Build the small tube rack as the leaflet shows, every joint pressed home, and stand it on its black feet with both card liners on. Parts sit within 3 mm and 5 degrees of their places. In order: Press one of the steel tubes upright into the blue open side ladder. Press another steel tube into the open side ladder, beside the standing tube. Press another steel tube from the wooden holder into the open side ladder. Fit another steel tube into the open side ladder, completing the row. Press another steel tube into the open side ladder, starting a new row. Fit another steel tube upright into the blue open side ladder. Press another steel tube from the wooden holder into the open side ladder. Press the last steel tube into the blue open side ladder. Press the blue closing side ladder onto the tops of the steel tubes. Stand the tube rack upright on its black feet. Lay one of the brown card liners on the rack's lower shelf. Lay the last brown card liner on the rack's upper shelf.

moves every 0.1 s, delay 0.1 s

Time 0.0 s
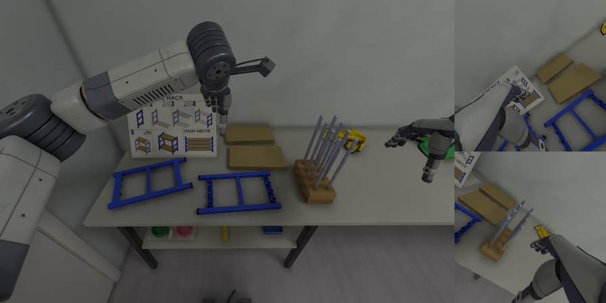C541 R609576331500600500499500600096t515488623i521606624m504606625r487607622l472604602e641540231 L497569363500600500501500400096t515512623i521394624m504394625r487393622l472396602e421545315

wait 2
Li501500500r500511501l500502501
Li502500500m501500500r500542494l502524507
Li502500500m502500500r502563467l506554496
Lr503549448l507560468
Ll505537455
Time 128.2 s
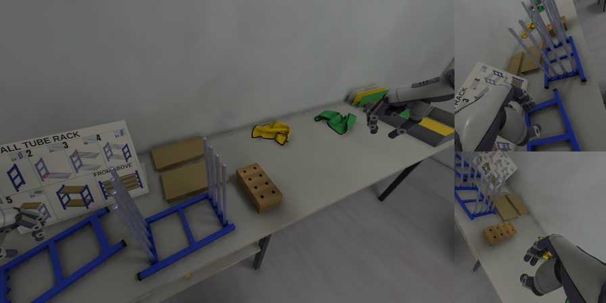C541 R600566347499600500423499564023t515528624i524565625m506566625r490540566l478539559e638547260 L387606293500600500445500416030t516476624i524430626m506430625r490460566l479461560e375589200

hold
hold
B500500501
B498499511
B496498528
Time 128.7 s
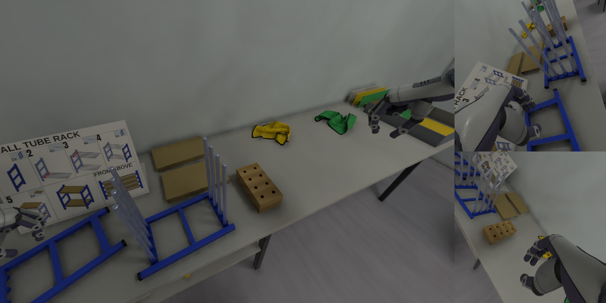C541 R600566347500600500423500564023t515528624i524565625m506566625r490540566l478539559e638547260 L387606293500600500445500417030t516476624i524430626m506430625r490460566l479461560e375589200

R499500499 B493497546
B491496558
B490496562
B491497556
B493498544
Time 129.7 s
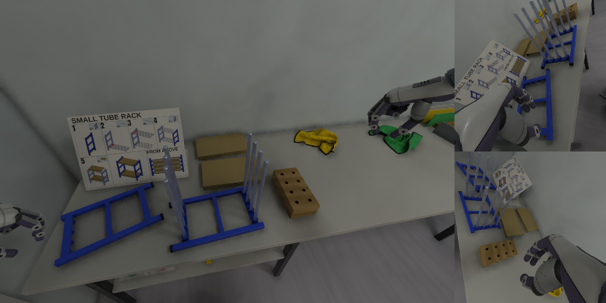C541 R600566347500600500423500564023t515528624i524565625m506566625r490540566l478539559e638547260 L387606293500600500445500417030t516476624i524430626m506430625r490460566l479461560e375589199

hold
L502509512500504500500t499502500i500498500m500498500
L506518526500509500500
L508527540500514500500
L509531545500515500500t500501500
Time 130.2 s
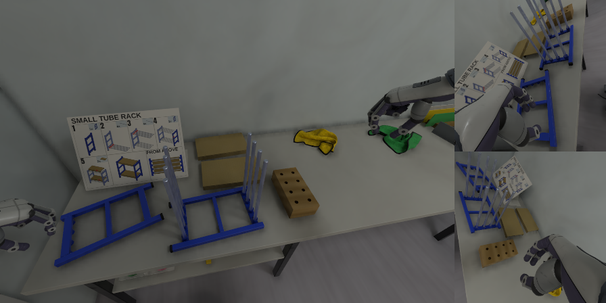C541 R600566347500600500423500564023t515528624i524565625m506566625r490540566l478539559e638547260 L388610299500600500439500421034t515477624i524429626m506429625r490460566l479461560e372588204

L510533548500516500500
L511532546501516500500e478460551
L508526538501514500500e482456547
L506521530501510500500e487454540
L506516524501508499500e493444542
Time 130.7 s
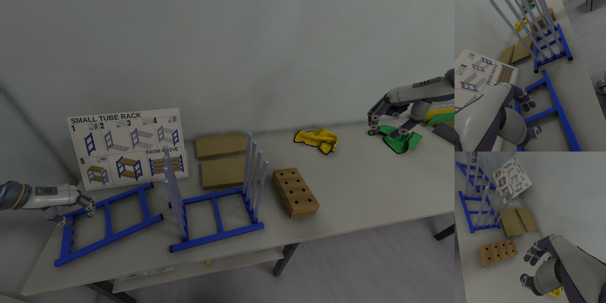C541 R600566347500600500423500564023t515528624i524565625m506566625r490540566l478539559e638547260 L392625320500600499421499439034t515478624i524428626m506428625r490460566l479461560e362571226

L504514521501508500500e499427551
L502515523501508501500e507429558
L503518525501507501500e513457559
L506515521500506499500e511484542
hold
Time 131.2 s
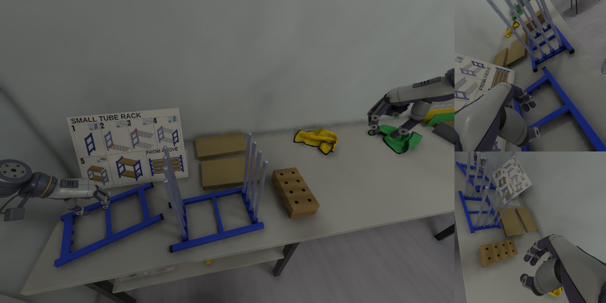C541 R600566347500600500423500564023t515528624i524565625m506566625r490540566l478539559e638547260 L394632330499600500414499449034t515478624i524428626m506428625r490460566l479461560e362543251

L501501502
L500499499501500500500
hold
hold
L498499500
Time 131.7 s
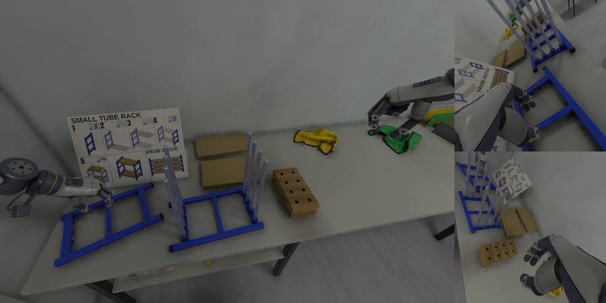C541 R600566347500600500423500564023t515528624i524565625m506566625r490540566l478539559e638547260 L395633333500600500413500451034t515478624i524428626m506428625r490460566l479461560e364542256

L494498498500499500500
L490495496
L487494494501498501500
L484492492
L482493490500498501500
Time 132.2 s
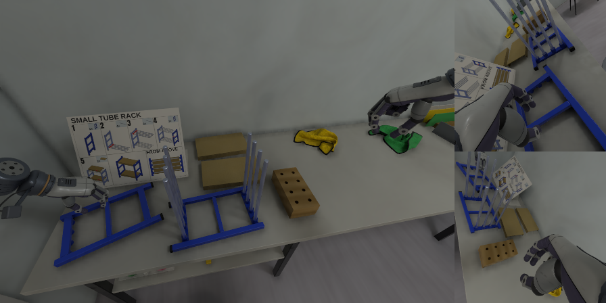C541 R600566347500600500423500564023t515528624i524565625m506566625r490540566l478539559e638547260 L391631331499600501414500450034t515478624i524428626m506428625r490460566l479461560e363543252

L481493489500498501500
L483495489500497500500
L486498489
L490501490500498500500
L494503492500499500500e500531483
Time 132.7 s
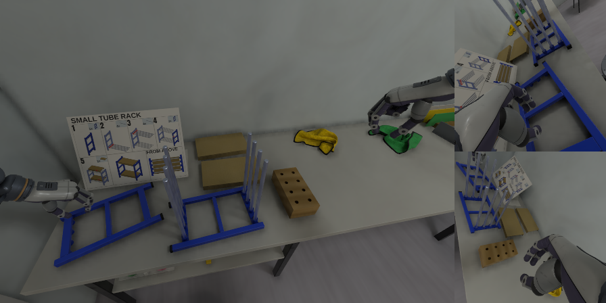C541 R600566347500600500423500564023t515528624i524565625m506566625r490540566l478539559e638547260 L383629326499600501415500447034t515478624i524428626m506428625r490460566l479461560e360551241

L500506496499499499500e501531487
L504507499e503533494
L509508503499501499500e505538498
L513506507e506534504
L516506510499502499500e508535508
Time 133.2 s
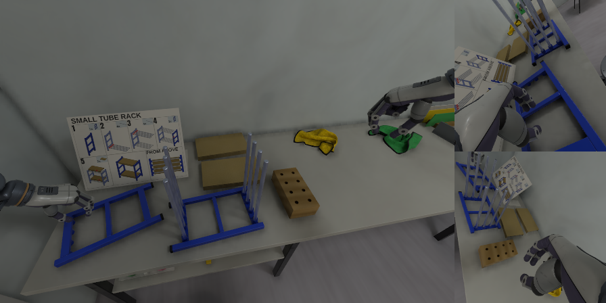C541 R600566347500600500423500564023t515528624i524565625m506566625r490540566l478539559e638547260 L384632325501600500415501447034t515478624i524428626m506428625r490460566l479461560e361568235

L518504512500502500500e508530511
L518502513500503500500e508525513
L516502512500503501500e508521513
L513500511e507517512
L511500509500501500500e506513510
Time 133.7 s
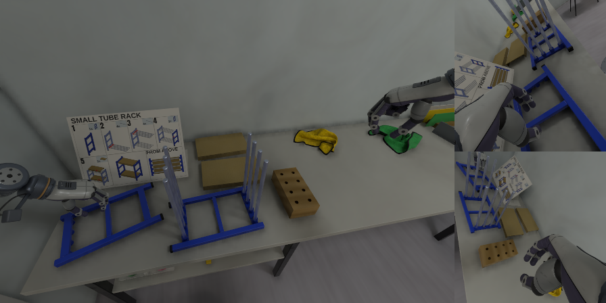C541 R600566347500600500423500564023t515528624i524565625m506566625r490540566l478539559e638547260 L392634331500600500413500450034t515478624i524428626m506428625r490460566l479461560e364582240

L508499506500501500500e504509507
Le502504503
hold
hold
L500510500t500499500i500502500
L500520500t501494499i500504499m500502499r500500499l500500499
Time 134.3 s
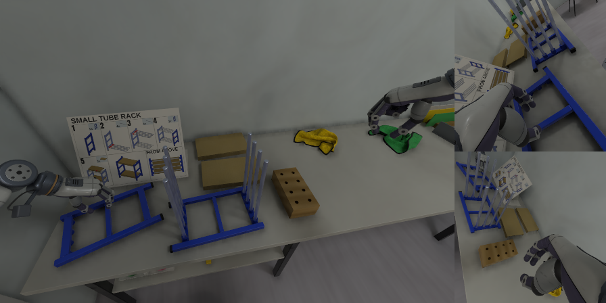C541 R600566347500600500423500564023t515528624i524565625m506566625r490540566l478539559e638547260 L395634333500600500413500451034t515478624i524428626m506428625r490460566l479461560e366585243

L500527500t500500501i500501500m500499500r500500501l501500500
L500526500t500501500m500501500r500500501
L500524500
L500521500
L500518500
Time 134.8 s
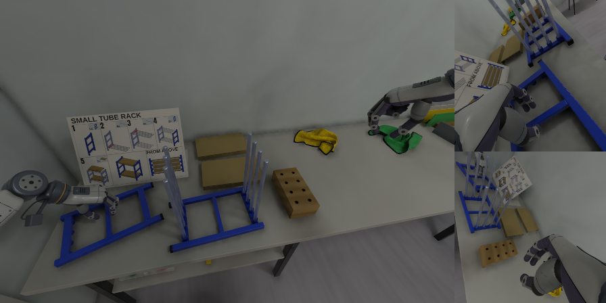C541 R600566347500600500423500564023t515528624i524565625m506566625r490540566l478539559e638547260 L395645333500600500413500451032t515477624i524430626m506429625r490460567l479461560e369591243

L500517500
L500511500
hold
hold
hold
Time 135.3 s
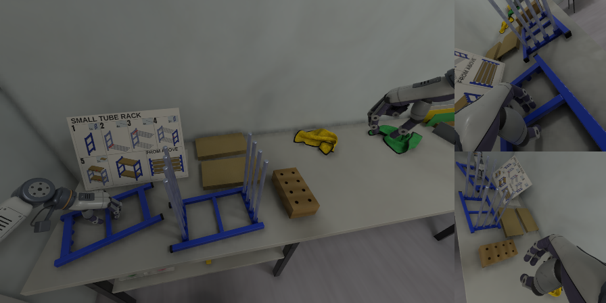C541 R600566347500600500423500564023t515528624i524565625m506566625r490540566l478539559e638547260 L395651333500600500413500451032t515477624i524430626m506430625r490460567l479461560e370594244

Lt500496501i500506500m500504501
L500500500
Lt500496500i500506500m500505500
Lt500494500i500506500m500506500
Lt500494500i500506500m500505500
Lt500495500i500506500m500505500
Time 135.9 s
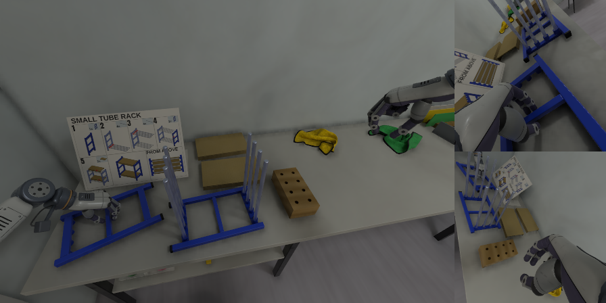C541 R600566347500600500423500564023t515528624i524565625m506566625r490540566l478539559e638547260 L395651333500600500413500451018t515471625i524439626m506437626r490460567l479461560e370594244

Lt500495500i500506500m500506500
Li500501500m500506500
Lt500499500i500500499m500503500
Lt500491497i499506498m500503498r500500499l500500499
Lt501485495i498510497m500505496r500500497l500500497
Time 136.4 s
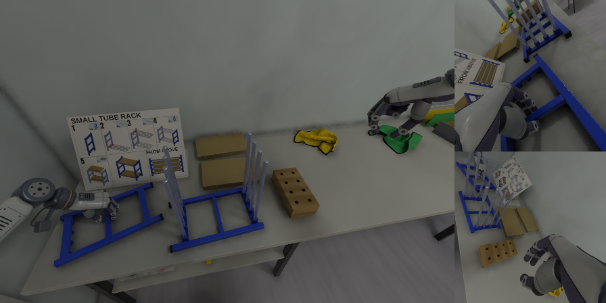C541 R600566347500600500423500564023t515528624i524565625m506566625r490540566l478539559e638547260 L395651333500600500413500451012t515468625i524441626m506442626r490460567l479461560e370594244

Lt502480493i498512496m499508495
Lm499508496r500500497l500500497
Lt502482494r500500497
Lr500500497l501499498
Lr500500497l501499498
hold
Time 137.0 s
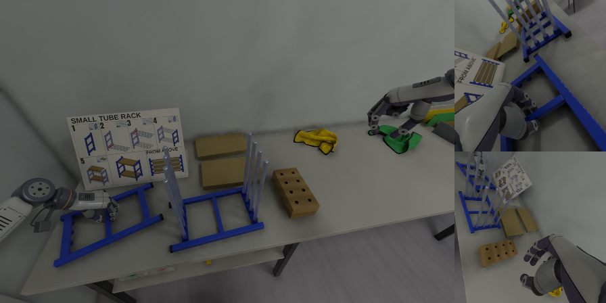C541 R600566347500600500423500564023t515528624i524565625m506566625r490540566l478539559e638547260 L395651333500600500413500451009t515467625i525443626m506442625r490460561l479460555e370594244

L500497500m500507497r500499497l500500498
L500483500
L500466500r500499498l500500498
L500450500
L500442500r499499499l500499499
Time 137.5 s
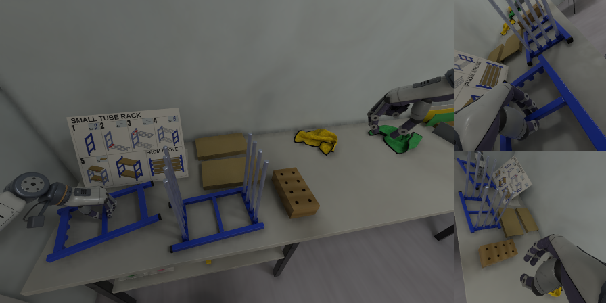C541 R600566347500600500423500564023t515528624i524565625m506566625r490540566l478539559e638547260 L395643333500600500413500451009t515467625i525443626m507442625r490459558l479460552e369591243

L500439500
L500439500
L500439500r500499499l500499499
L500439500500498500500e493475505
L500439500500493500500
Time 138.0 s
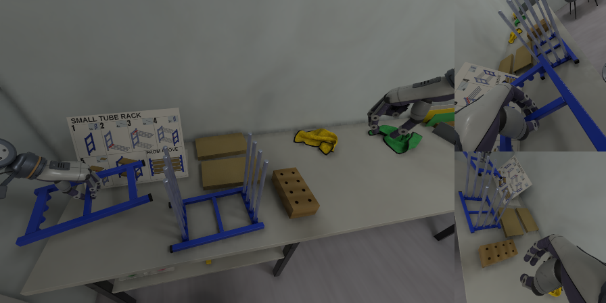C541 R600566347500600500423500564023t515528624i524565625m506566625r490540566l478539559e638547260 L395613333500600500413500451009t515467625i525443626m507442625r490458556l478458551e364579244

L500440500500488500500
L500440500500483500500
L500442500500481500500
L500443500500479500500
L501446500500479499500
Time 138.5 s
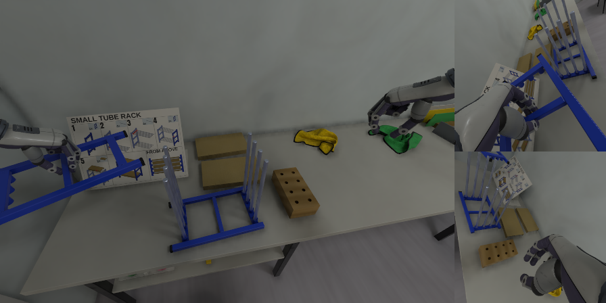C541 R600566347500600500423500564023t515528624i524565625m506566625r490540566l478539559e638547260 L395584333500600500427500431009t515467625i525443626m507442625r490458556l478458551e361567244

L505454501500479499500t504481493m499508496r500499500
L510463501500479500500
L518479501500479500500
L525490502500479500500
L529498502500479500500
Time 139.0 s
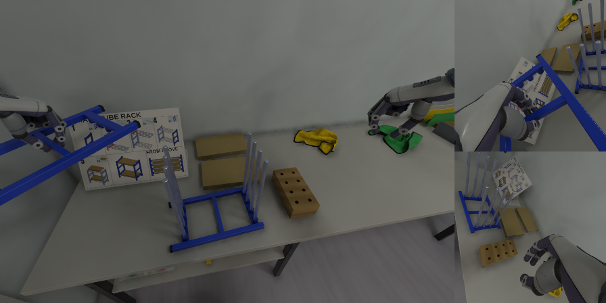C541 R600566347500600500423500564023t515528624i524565625m506566625r490540566l478539559e638547260 L400566333500600500456500410009t515466624i525443626m506442625r490457556l478458551e362564249

L530499502500479500500
L529499502500479500500
L529499502500479500500
L530499502500479500500
L530500502500479499500e513500532
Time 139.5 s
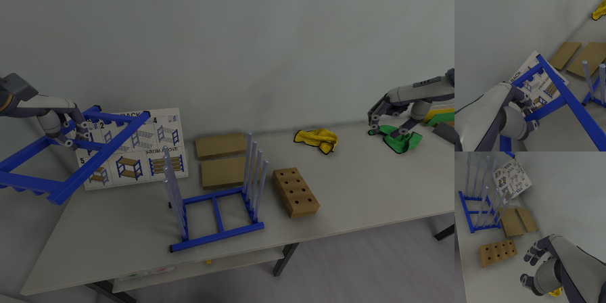C541 R600566347500600500423500564023t515528624i524565625m506566625r490540566l478539559e638547260 L414566334500600500490500400009t515466624i525443626m506442625r490457556l478458551e365567260

L530500502500479499500e513492531
L529500501500479500500e513485530
L529499501500479500500e515483532
L530499502500479500500e516480532
L530500502500479500500e518470530
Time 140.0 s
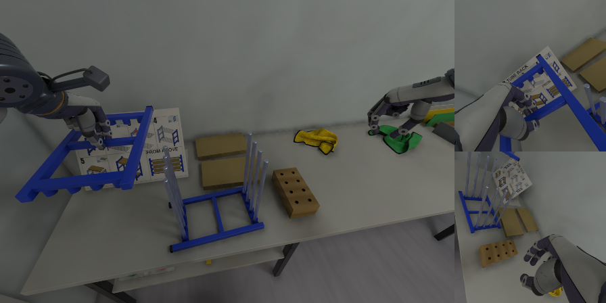C541 R600566347500600500423500564023t515528624i524565625m506566625r490540566l478539559e638547260 L428566335500600500526500403009t515466624i525443626m506442625r490457556l478458551e372563276

Re500500499 L530500502500479500500e516459525
L530499501500479500500e517451521
L530499502500479499500e521447519
L530499502500479499500e526447518
L529500502500479500500e530450517
